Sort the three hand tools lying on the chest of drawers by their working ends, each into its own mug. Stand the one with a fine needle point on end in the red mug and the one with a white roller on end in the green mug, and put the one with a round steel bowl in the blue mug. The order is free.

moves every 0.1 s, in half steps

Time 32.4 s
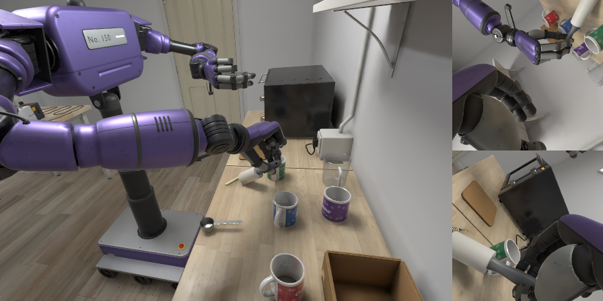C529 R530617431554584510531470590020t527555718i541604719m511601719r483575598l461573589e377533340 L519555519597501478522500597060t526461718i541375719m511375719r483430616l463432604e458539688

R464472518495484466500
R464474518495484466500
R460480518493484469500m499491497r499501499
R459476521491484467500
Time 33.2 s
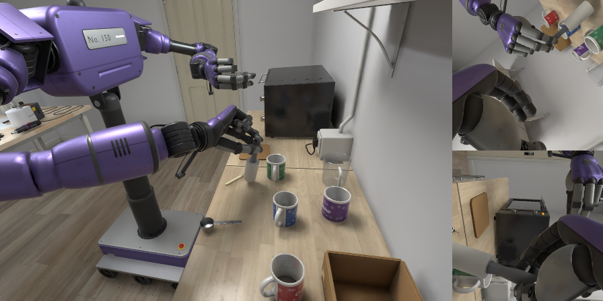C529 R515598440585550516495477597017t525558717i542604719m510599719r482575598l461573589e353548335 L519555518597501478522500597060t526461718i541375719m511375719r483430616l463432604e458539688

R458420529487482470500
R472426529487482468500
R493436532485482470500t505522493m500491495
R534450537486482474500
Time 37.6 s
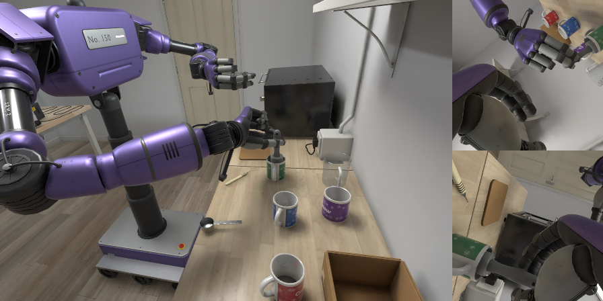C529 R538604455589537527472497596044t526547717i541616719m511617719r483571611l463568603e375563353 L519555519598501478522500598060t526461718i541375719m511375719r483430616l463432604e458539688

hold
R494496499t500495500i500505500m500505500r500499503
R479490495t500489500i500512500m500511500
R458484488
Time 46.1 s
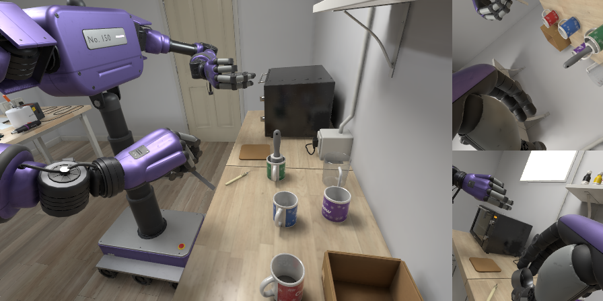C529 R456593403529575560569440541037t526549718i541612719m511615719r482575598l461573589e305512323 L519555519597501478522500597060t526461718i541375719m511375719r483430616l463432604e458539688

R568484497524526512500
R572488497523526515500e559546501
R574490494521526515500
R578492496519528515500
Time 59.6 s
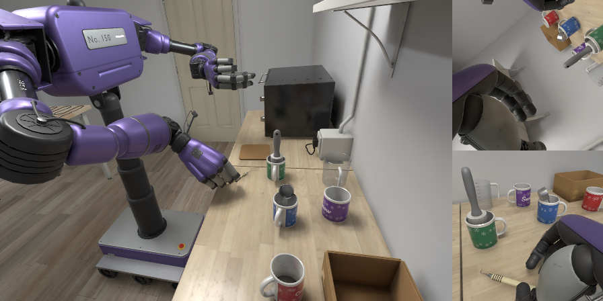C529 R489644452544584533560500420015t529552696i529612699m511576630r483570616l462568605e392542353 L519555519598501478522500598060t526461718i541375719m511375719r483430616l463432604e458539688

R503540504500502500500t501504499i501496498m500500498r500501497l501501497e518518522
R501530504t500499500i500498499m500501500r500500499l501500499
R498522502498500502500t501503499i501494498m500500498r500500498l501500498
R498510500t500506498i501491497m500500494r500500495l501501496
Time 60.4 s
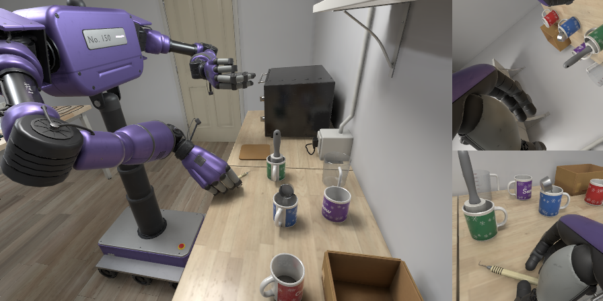C529 R490651452543584532560500420011t529555695i530610698m511576629r483570615l463568604e393546355 L519555519598501478522500598060t526461718i541375719m511375719r483430616l463432604e458539688

Rt500506500
Rt500506500i501495500
Ri501494500
hold
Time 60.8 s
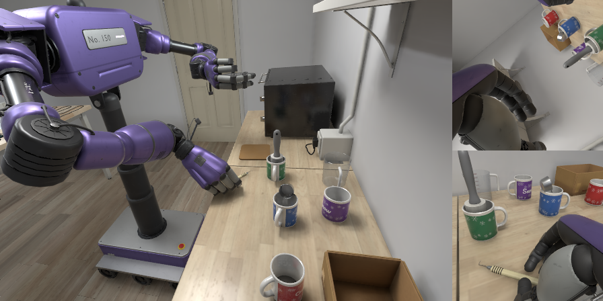C529 R490651452543584532560500420004t530561695i531606698m511576629r483570615l463568604e393545355 L519555519598501478522500598060t526461718i541375719m511375719r483430616l463432604e458539688

Ri500495500
Rt500501500i500494499
Rt499502500
Rt500503500i501495500
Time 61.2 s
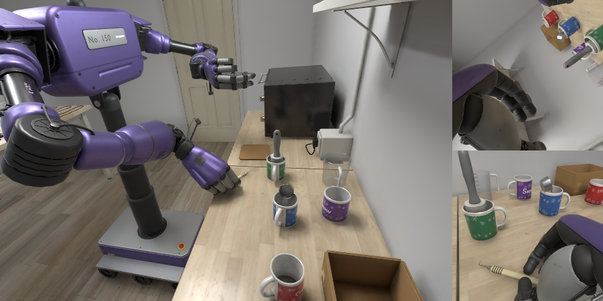C529 R490651452543584532560500420000t529563695i531598698m511576629r483570615l463568604e393546355 L519555519598501478522500598060t526461718i541375719m511375719r483430616l463432604e458539688

Rt500504500i501495500
Rt500504500i501495500m499500501
Rt500499500i500499499
Rt500502499i500497498m500500499r500500499l501500499
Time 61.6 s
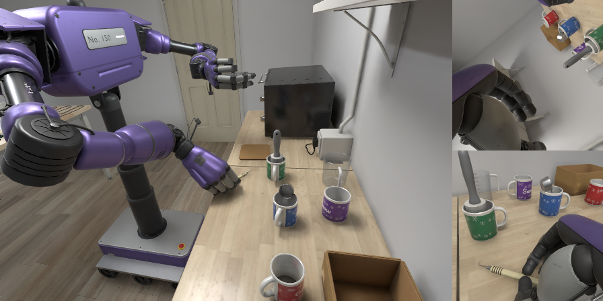C529 R490651452543584532560500420000t529564696i532595699m511576630r483570615l463568604e393545355 L519555519598501478522500598060t526461718i541375719m511375719r483430616l463432604e458539688

Rt500505498i500495497m501499494r500500495l501501496
Rt501507497i501494497l501501495
Rt501505498i500496498m500500494r500500495l501501496
Rt501503499i500498499m500500494r500500495l501501496
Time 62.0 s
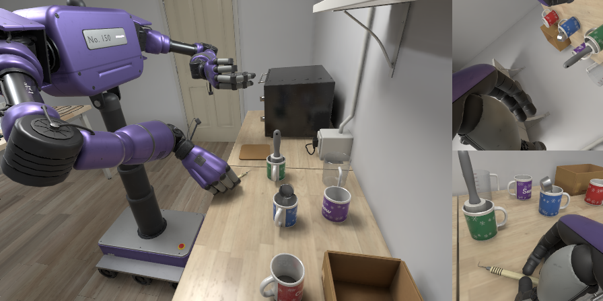C529 R490651452543584532560500420000t529564696i532595698m512575624r483570610l463569599e393545355 L519555519598501478522500598060t526461718i541375719m511375719r483430616l463432604e458539688

Rm500500494r500501495l501501496
Rm500500495r499501495l500501496
Rm500501496r499502497l500501497
hold
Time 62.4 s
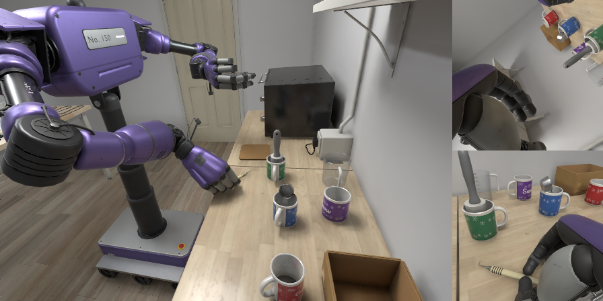C529 R490651452543584532560500420000t529564696i531595698m512576617r483571605l463571595e393545355 L519555519598501478522500598060t526461718i541375719m511375719r483430616l463432604e458539688

Rm499501499r500502498
R498500500
hold
hold
R498484500
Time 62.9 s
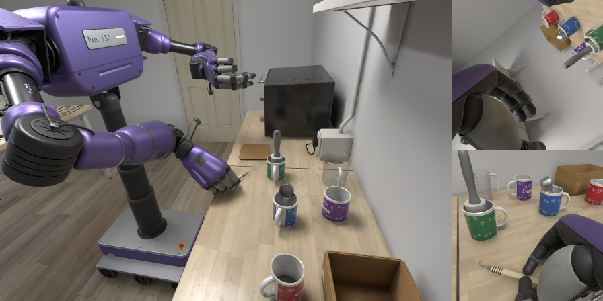C529 R490651452543584532560500420000t529564696i532595698m511577616r483573603l462571593e393546355 L519555519598501478522500598060t526461718i541375719m511375719r483430616l463432604e458539688

R498464500498500500500
R500442498496498501500t501503498e516464497
R499428494492498503500e519452495
R499412480487496506500t501504498i501497498m500501498r499501499l500501499e515442490
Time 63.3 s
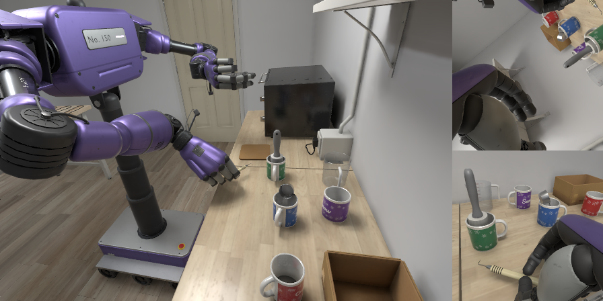C529 R490639451542586529560498420000t529564695i531595698m511577616r483573603l462571593e394540353 L519555519598501478522500598060t526461718i541375719m511375719r483430616l463432604e458539688

R497402468481494507500i501496498m500501497r499502497l500501498e512430484
R496400452477492508500t501505498i501495498m500501496r499502497l500501497e507420483
R496408438473492508500m500501497r500502497e503418483
R497416428469492509500t501506498i501494497m500501498r500501498
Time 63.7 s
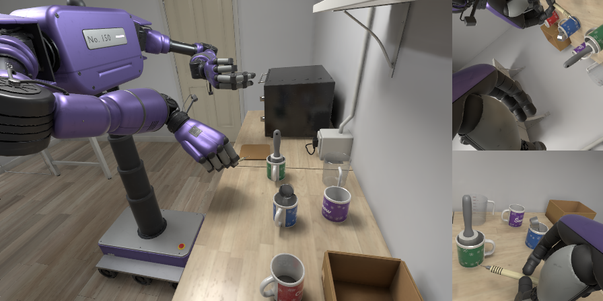C529 R489619438536592515565487425000t529564695i532595698m511579611r482575599l462573590e394524348 L519555519598500478522500598060t526461718i541375719m511375719r483430616l463432604e458539688

R496420422467494509500m500500498r500501498l501501499
R493422420467494509500t501507498i501493497e494430487
R495424420465492510500m500500499
R501430415465492512500
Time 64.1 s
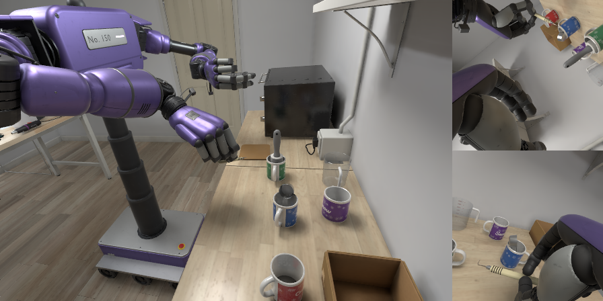C529 R488604420530595495570474434000t529564696i532595699m511579610r483575598l462573589e390509343 L519555519598500478522500598060t526461718i541375719m511375719r483430616l463432604e458539688

R506438410466492514500e486444488
R513448405468492515500e487446492
R519456402470492517500e487454494
R527464401472492517500e489464496
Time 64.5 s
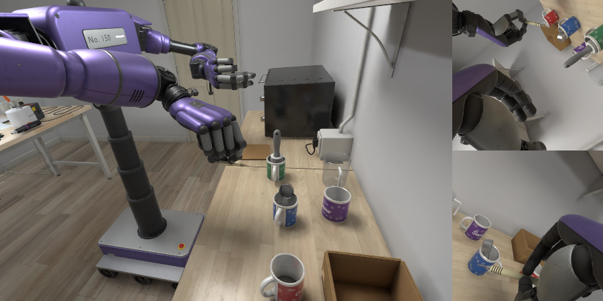C529 R490595401521595478577470444000t529564696i532595699m511579609r483575598l462573589e383497339 L519554519598500478522500598060t526461718i541375719m511375719r483430616l463432604e458539688

R528474398473492519500e493468497
R532480398475492518500e500478502
R536484397477492518500e507480507
R539492399478490518500e509486507
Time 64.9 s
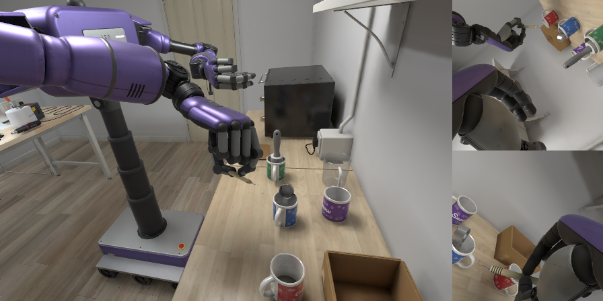C529 R497591378507592461585474455000t529564696i532595699m511579609r483575598l462573589e379490338 L519555519598501478522500598060t526461718i541375719m511375719r483430616l463432604e458539688

R543494400478490518500e518488511
R545498400478490518500e529490518
R545506402480490517500
R547506401480490517500
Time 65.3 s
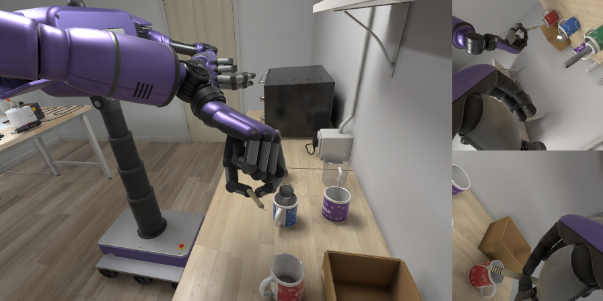C529 R506591356495586449592484464000t529564696i532595699m511579609r483575598l462573589e381486339 L519555519598501478522500598060t526461718i541375719m511375719r483430616l463432604e458539688

R547510401482490517500e547506527
R546514406482490515500e554508532
R544514410484492513500
R539512425485492510500
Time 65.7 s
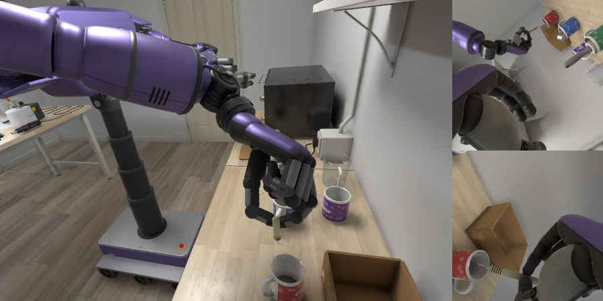C529 R515593334483577439595497470000t529564696i532595699m511579609r483575598l462573589e388485344 L519555519598501478522500598060t526461718i541375719m511375719r483430616l463432604e458539688

R531510440489492508500
R517504467492492501500e529534516
Re520532509
hold
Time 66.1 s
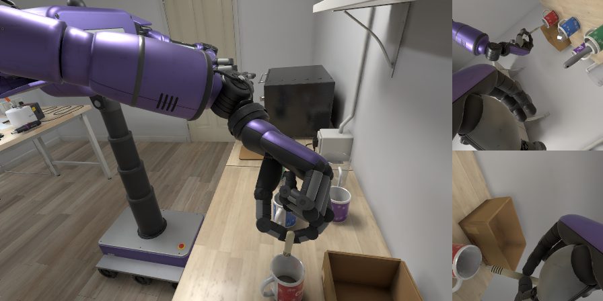C529 R520595325481573435596502474000t529565696i532595699m511579609r483575598l462573589e391488346 L519555519597501478522500597060t526461718i541375719m511375719r483430616l463432604e458539688

Ri501494497
hold
hold
R496500499t500506497
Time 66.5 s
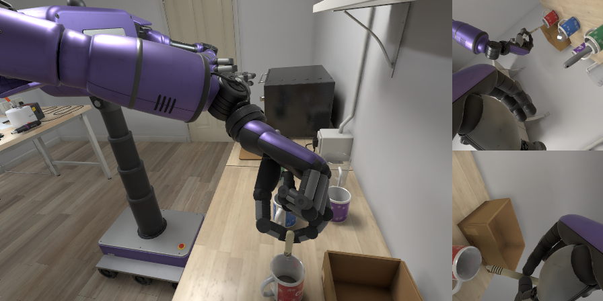C529 R520595326483573434597500474000t529565696i532595699m511579609r483575598l462573589e390488345 L519555519597501478522500597060t526461718i541375719m511375719r483430616l463432604e458539688

R496500499t500504498i500496498
Rt500503498i500497498m500499502r500499501l501499501
Rm500499504r500499502l501498502
Rm500499504r500499503l501498503
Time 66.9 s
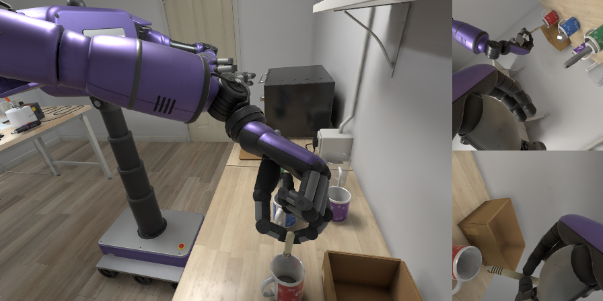C529 R520595325483573434597500475000t529564695i531595698m511578611r483574599l462572590e390489345 L519555519597501478522500598060t526461718i541375719m511375719r483430616l463432604e458539688

Rm500500503
R496502503498504498500
R497508505491506497500
R497528507489506496500m500500502r499500501l501500501
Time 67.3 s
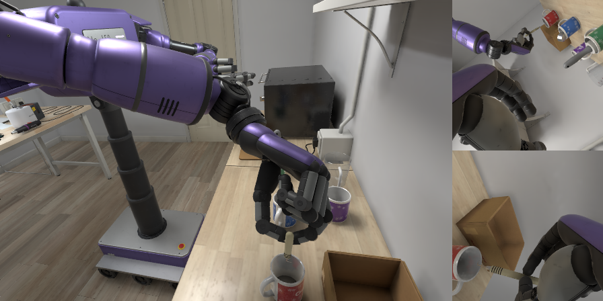C529 R520596326482571432596497472000t529564695i531596698m511577614r483574602l462571592e392490346 L519555519598501478522500598060t526461718i541375719m511375719r483430616l463432604e458539688

R497554505491504497500t501504499i501496499m500500501r499500500l501500500e554544536
R496576501t501505498i501495498m500501498r500501498l501501498e552550536
R495580495t501506498m500501497r500501497l500501497e548556533
R493578497500500498500i501494497m500501497r500501497e539558530
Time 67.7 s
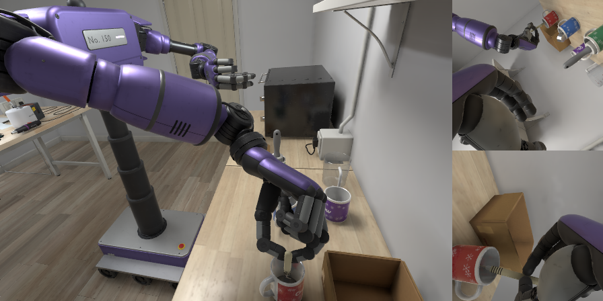C529 R520612325481570431595496470000t529565695i532595699m511578612r483574600l462572590e397497349 L519555519598501478522500598060t526461718i541375719m511375719r483430616l463432604e458539688

R496564499t501507498i501493497m500501498l500501499e532558525
R496548501500498498500r499501498l501501499e523564519
R496534501t501507497m500500499e517556516
R494524499m500500499e514544514
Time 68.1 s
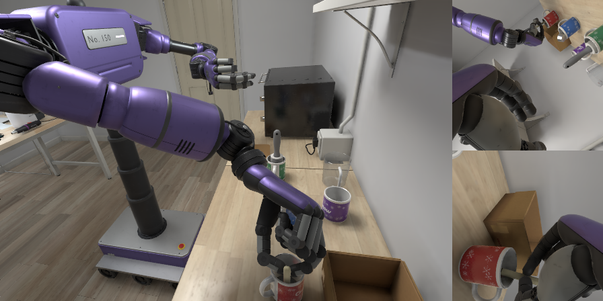C529 R520621325481569431595496469000t529565696i531595699m511579611r482575598l461573589e399505350 L519555519597501478522500597060t526461718i541375719m511375719r483430616l463432604e458539688

R496510499
Ri501494497
Rt501505498
Ri501495497
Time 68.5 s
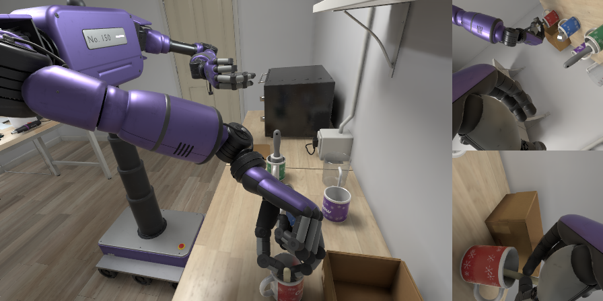C529 R520623325482570431595495470000t529565696i531595699m511579610r482575598l461573589e398507350 L519555519598501478522500598060t526461718i541375719m511375719r483430616l463432604e457539688

Rt501503498i501497498m500499501r500500501l501499501
Rm500499503r500499502l501499502
R496496501t500503499m500499504r500499503l501499503
hold
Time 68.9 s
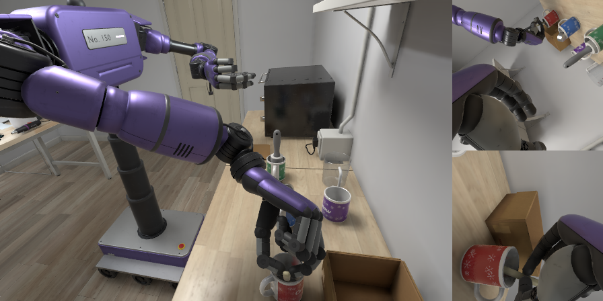C529 R519623325482570431595495470000t529564696i532595698m511578613r482574601l462572592e398507350 L519555519598501478522500598060t526461718i541375719m511375719r483430616l463432604e457539688

hold
Rm500500502r500499501l501499501
hold
Ri500498500m500500501
Rt500501500i500499500m500500499r500501500l500501500
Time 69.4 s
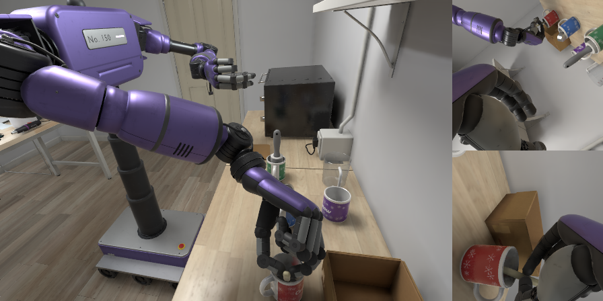C529 R519623325482570431595495470000t529565696i532595698m511578615r482573602l462571593e398507349 L519555519598501478522500598060t526461718i541375719m511375719r483430616l463432604e457539688

Rt500499500i500501500r500501499
Rt500497500i500502499
Rt500496500i500504500
Rt500493500i499509500m500499503r500499503l501499502
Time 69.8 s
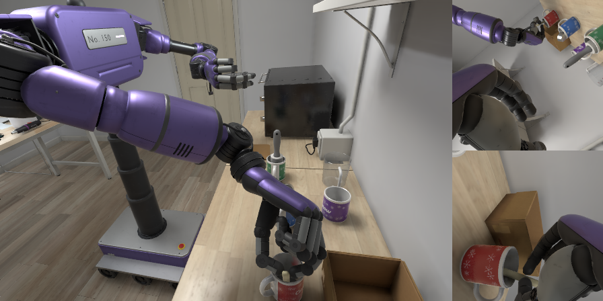C529 R519623325482570431595495470001t529561696i532598698m511578614r482574602l461572593e398507349 L519555519598501478522500598060t526461718i541375719m511375719r483430616l463432604e457539688

Rt500488500i498515500m500501506l502497505
Rt500491500m499500510r500499503l501499504
Rt500495500m499500510r500499503l500499503
Ri499502500m500500504r500499503l500500503
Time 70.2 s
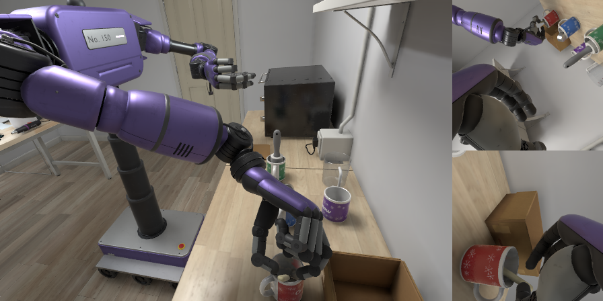C529 R519623325482570431595495470017t529551696i530612698m511577624r483573606l462570597e398507349 L519555519598501478522500598060t526461718i541375719m511375719r483430616l463432604e457539688

Rm500500504r500500503l501500503
Rm500500503r500500504l501500503
Rl501500503
Rm500500503r500500504l501500503
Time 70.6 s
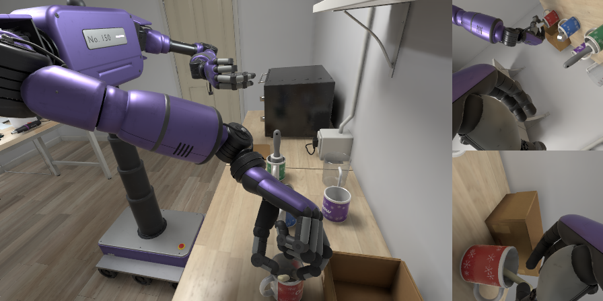C529 R519623325482570431595495470017t529551696i529613698m511577628r483572611l462569601e398507349 L519555519598501478522500598060t526461718i541375719m511375719r483430616l463432604e457539688

Rr500500503
Rr500499503l501499502
hold
Rr500499502
Rr500499501
R498496500
hold
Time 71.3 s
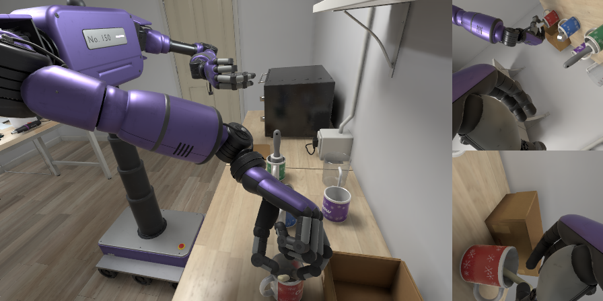C529 R520623325482570431595495470017t529551696i529613698m511576630r483571615l463568604e398507349 L519555519598501478522500598060t526461718i541375719m511375719r483430616l463432604e457539688

hold
hold
R501488518
R506476536
R511464555
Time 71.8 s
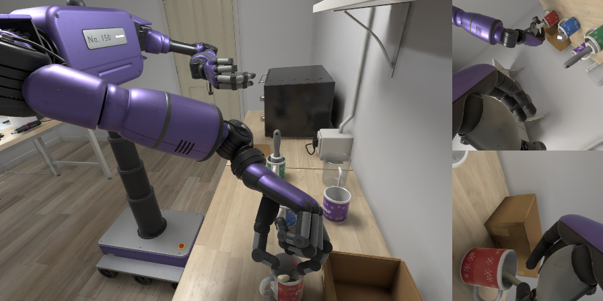C529 R520622327482570431595495470017t529551696i529613698m511576630r483571615l463568604e399506350 L519555518597501478522500597060t526461718i541375719m511375719r483430616l463432604e457539688

R514458565e547496541
R518446572e554490546
R520432572e552484546
R514420565e545478539
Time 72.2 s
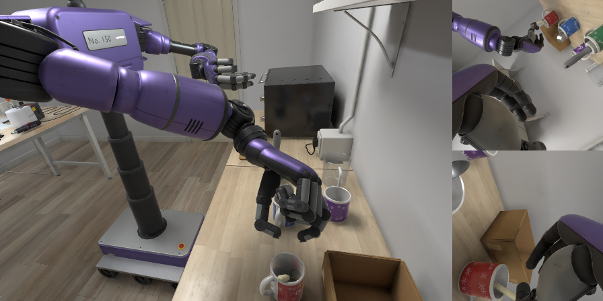C529 R524611342483570431595495471017t529551696i529613698m511576630r483571615l463568604e403502354 L519556519598501478522500598060t527461718i541375719m511375719r483430616l463432604e458540688

R514404550e538468536
R506412538e531472531
R504420526e527474528
R503436518
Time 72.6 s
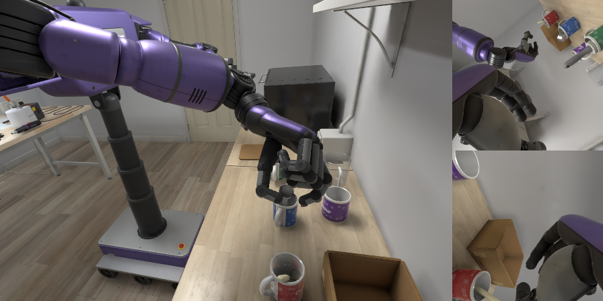C529 R526593351483570431596495471017t529551696i529613698m511576630r483570615l463568604e405492356 L519555519598501478522500598060t527461718i541375719m511375719r483430616l463432604e458540688

R504446514
R499468508
hold
hold
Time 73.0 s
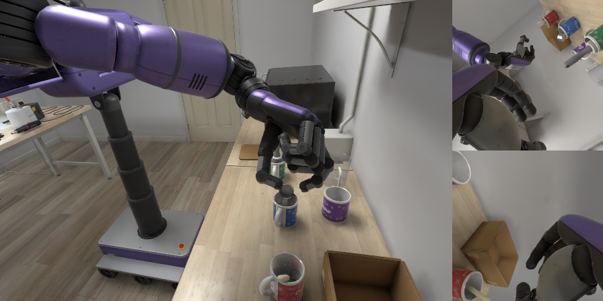C529 R527585353482570431595495470017t529551696i529613698m511576630r483570615l463568604e405489356 L519554519598500478522500598060t527461718i541375719m511375719r483430616l463432604e458539688

hold
R498496500
hold
hold
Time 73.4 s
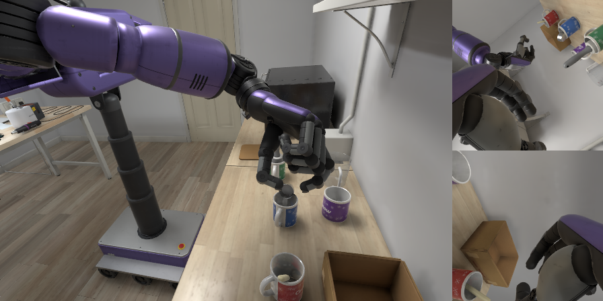C529 R527585353482570431595495470017t529551696i529613698m511576630r483570615l463568604e405489357 L519555519598501478522500598060t527461718i541375719m511375719r483430616l463432604e458539688

hold
hold
hold
hold
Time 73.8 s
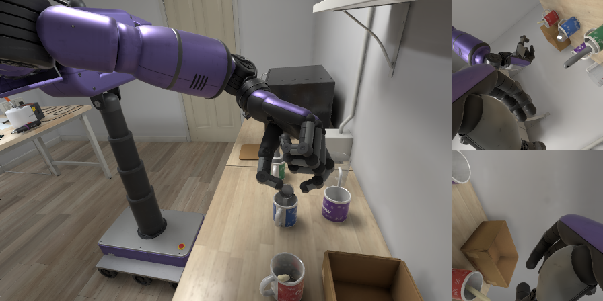C529 R527585353482570431595495470017t529551696i529613698m511576630r483570615l463568604e405489357 L519555519598501478522500598060t527461718i541375719m511375719r483430616l463432604e458539688

hold
hold
hold
hold
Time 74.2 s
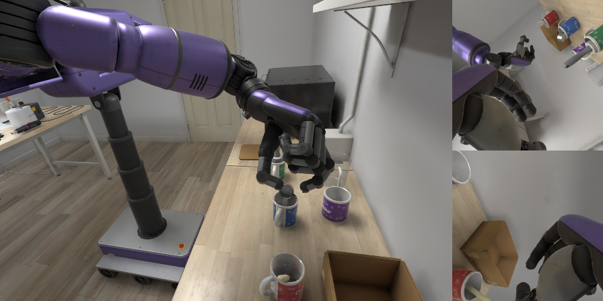C529 R527585353482570431595495470017t529551696i529613698m511576630r483570615l463568604e405489357 L519555519598501478522500598060t527461718i541375719m511375719r483430616l463432604e458539688

hold
hold
hold
hold
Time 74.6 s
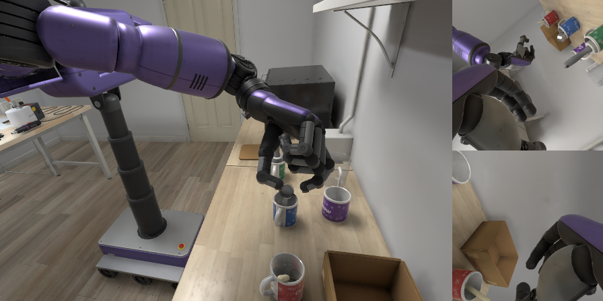C529 R527585353482570431595495470017t529551696i529613698m511576630r483570615l463568604e405489357 L519555519598501478522500598060t527461718i541375719m511375719r483430616l463432604e458539688

done
